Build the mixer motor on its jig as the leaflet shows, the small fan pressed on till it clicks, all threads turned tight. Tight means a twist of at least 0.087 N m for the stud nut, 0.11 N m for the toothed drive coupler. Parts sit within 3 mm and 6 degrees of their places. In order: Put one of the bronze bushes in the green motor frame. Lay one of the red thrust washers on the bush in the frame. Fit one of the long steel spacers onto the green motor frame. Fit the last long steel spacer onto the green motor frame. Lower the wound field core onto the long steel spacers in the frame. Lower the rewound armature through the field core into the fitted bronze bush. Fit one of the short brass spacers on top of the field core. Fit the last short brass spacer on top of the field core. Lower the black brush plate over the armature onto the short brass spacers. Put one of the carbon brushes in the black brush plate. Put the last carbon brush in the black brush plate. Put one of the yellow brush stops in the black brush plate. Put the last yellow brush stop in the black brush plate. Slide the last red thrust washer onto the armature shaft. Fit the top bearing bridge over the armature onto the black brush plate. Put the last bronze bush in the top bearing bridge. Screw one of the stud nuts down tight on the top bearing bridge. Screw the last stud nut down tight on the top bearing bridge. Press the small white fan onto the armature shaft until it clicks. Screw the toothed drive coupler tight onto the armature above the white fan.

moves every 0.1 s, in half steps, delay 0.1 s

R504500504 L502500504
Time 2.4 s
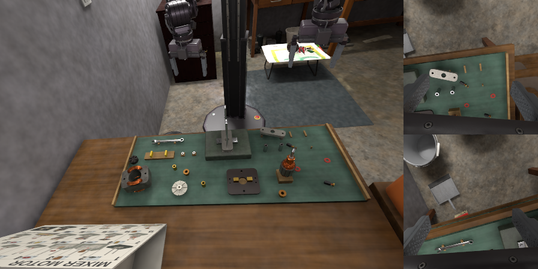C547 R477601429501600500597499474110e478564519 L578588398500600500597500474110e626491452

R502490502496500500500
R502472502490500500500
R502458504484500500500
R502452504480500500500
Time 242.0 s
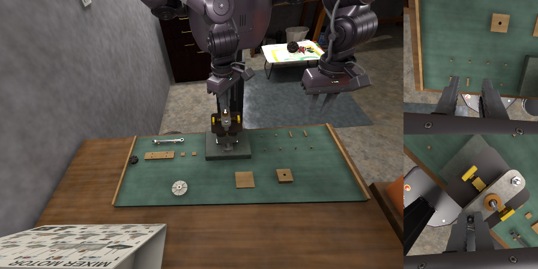C547 R508607382500600500428500430009e448494400 L569599355500600500400500503030e623508403

R498498502498602500500
R498498502498602500500e490520488
R498498502500602500500
R498498502500602500500
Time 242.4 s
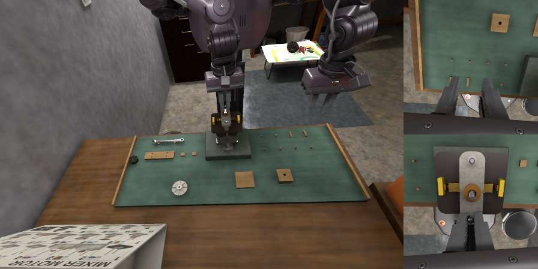C547 R508607382500600500401500512009e444500397 L569599355500600500400500503030e623508403

R498498502500602500500e490522488
R498498502500602500500
R498498502498602500500
R498498502498602500500e492520492
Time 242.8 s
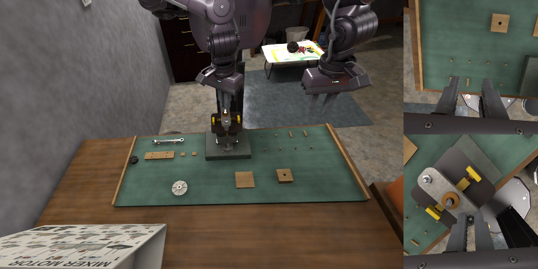C547 R508607382500600500432500573009e442504395 L569599355500600500400500503030e623508403

R498498502500602500500
R498498502500602500500
R498498502500602500500e494518492
R498498502500600500500
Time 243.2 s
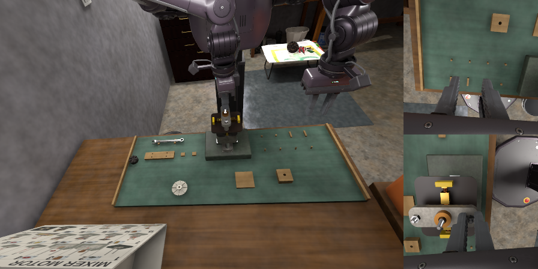C547 R508608382500600500504500600009e440509393 L569599355500600500400500503030e623508403

R498498502500602500500
R498498502500602500500e494520492
R498498502500596500508
R498498502500568500500
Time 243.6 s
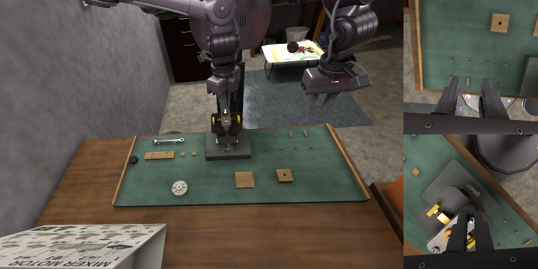C547 R508608382500600500574500568009e439513392 L569599355500600500400500503030e623508403

R498498502500536500500
R498498502498514500500
hold
R498498504
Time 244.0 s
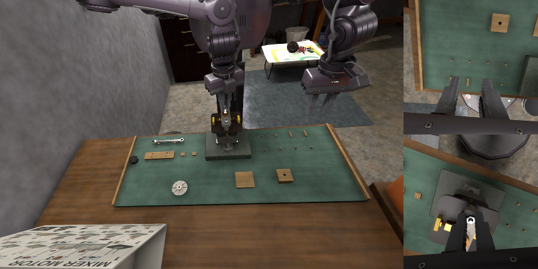C547 R508607381500600500592500538017e438515391 L569599355500600500400500503030e623508403

hold
hold
hold
R498500502500456500500e504488504
R498500502502412500500
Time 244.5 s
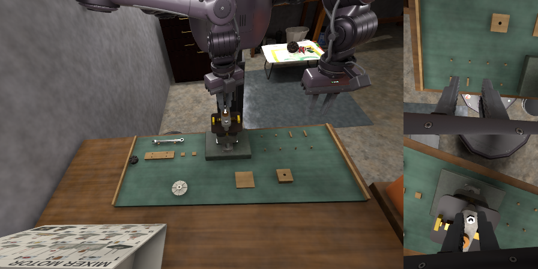C547 R508607382500600500590500543017e438515391 L569599355500600500400500503030e623508403

R498498502500400500500
R498498502500398500500e506480506
R498498504500398500500
R498498504500398500500e508478508
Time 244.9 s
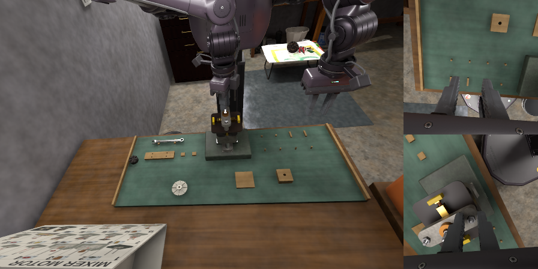C547 R508607381500600500534500594017e440511392 L569599355500600500400500503030e623508403

R500498502500398500500
R500498502500398500500
R498500502500398500500e508480508
R498500502500398500500
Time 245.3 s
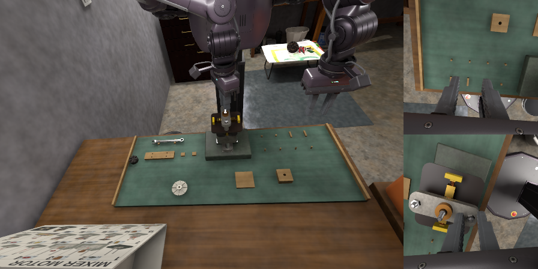C547 R508607382500600500448500585017e442505395 L569599355500600500400500503030e623508403

R498498502500398500500e510478510
R498498502500398500500
R498498502500398500500e510478512
R498498502500398498500
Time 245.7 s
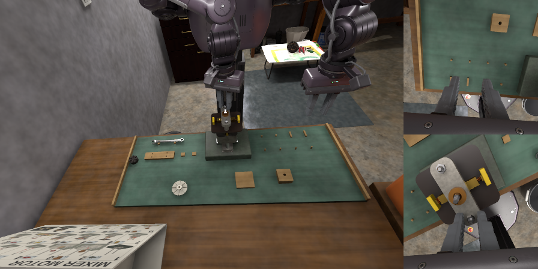C547 R508607382500600500405500532017e444501396 L569599355500600500400500503030e623508403

R498500502500398500500
R498500502500398500500e518478512
R498498502500400500500
R498498502500400500500
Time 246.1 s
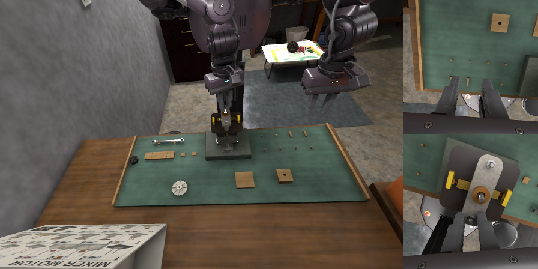C547 R508607381500600500410500456017e447496399 L569599355500600500400500503030e623508403

R498498502500398500500e516480512
R498498502500398500500
R498500502502398500500e520480514
R498500502502398500500
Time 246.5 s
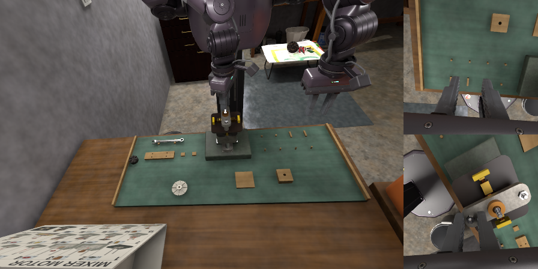C547 R508607382500600500469500405017e450492402 L569599355500600500400500503030e623508403

R498498502500398498500
R498498502500398498500e520480516
R498498502500398500500
R498498502500404500490
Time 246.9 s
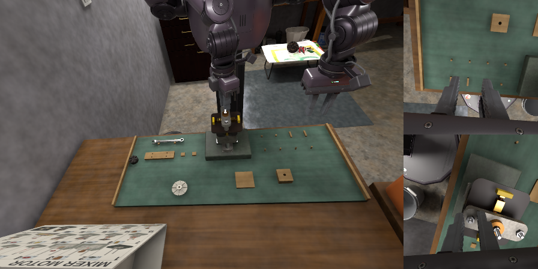C547 R508607381500600500546500411017e455487406 L569599355500600500400500503030e623508403

R498500504500432500500
R498500504500464500500
R496498502500486500500
hold
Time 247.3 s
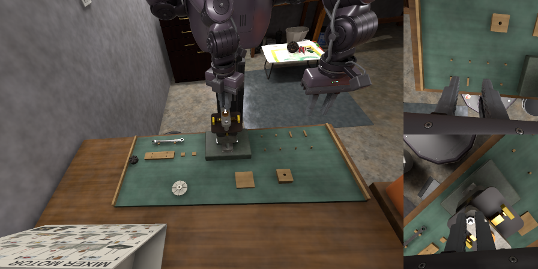C547 R508607382500600500580500439009e458484408 L569599355500600500400500503030e623508403

hold
hold
R498498500500500500497
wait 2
R498498500498544500500
R498498500498588500500e484514486
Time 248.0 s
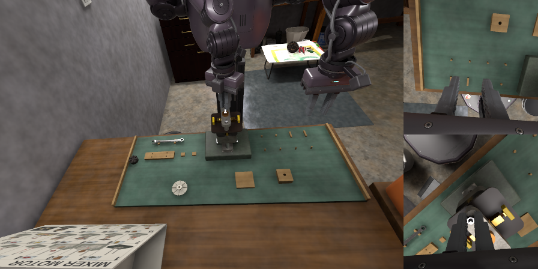C547 R508607382500600500577500436009e458484408 L569599355500600500400500503030e623508403

R498498500500602500500
R498498502500604500500
R498498502498602500500
R498498502498602500500e482520484
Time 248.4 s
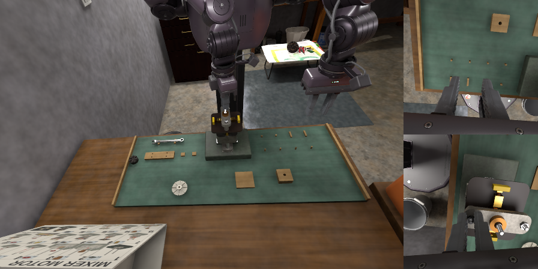C547 R508607382500600500509500400009e454488405 L569599355500600500400500503030e623508403

R498498502500602500500
R498498502500602500500
R498498502498602500500e484520484
R498498502498602500500
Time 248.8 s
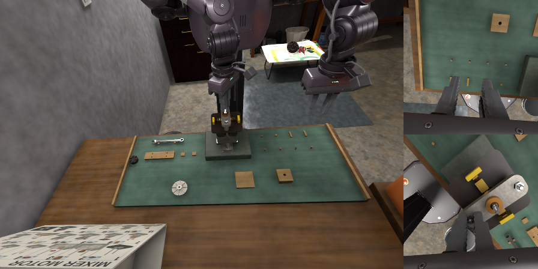C547 R508608381500600500435500424009e449493401 L569599355500600500400500503030e623508403

R498498504500602500500
R498498504500602500500e486520488
R498498504500602500500
R498498504500602500500
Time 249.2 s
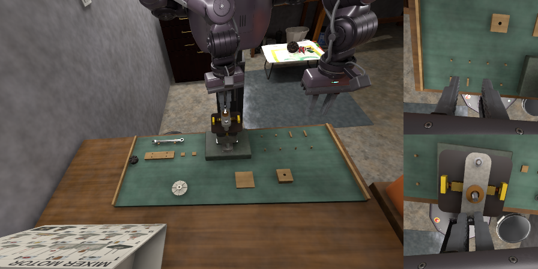C547 R508608381500600500400500493009e446498398 L569599355500600500400500503030e623508403

R498498504500602500500e490520488
R498498504498602500500
R498498504498602500500
R500498504500602500500e492522490
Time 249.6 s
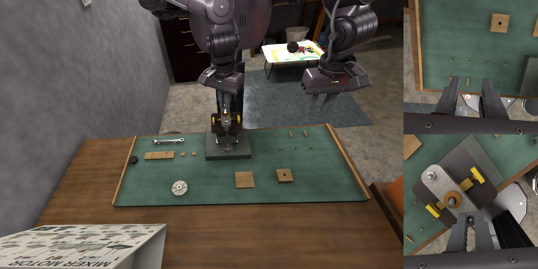C547 R508608381500600499432500573009e442504395 L569599355500600500400500503030e623508403

R500498504500602500500
R500498502500602500500
R500498502500602498500e492518492
R500498502500602498500
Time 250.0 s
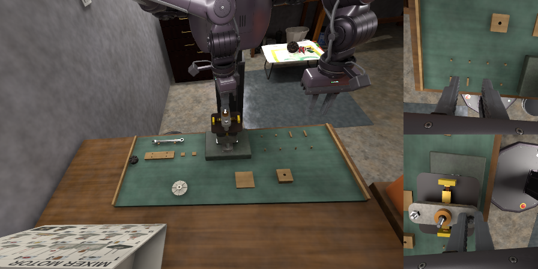C547 R508608382499600500494500600009e441508394 L569599355500600500400500503030e623508403

R500498502500602500500
R500498502500602500500
R500498502500602498500e494518494
R500498502500596498508
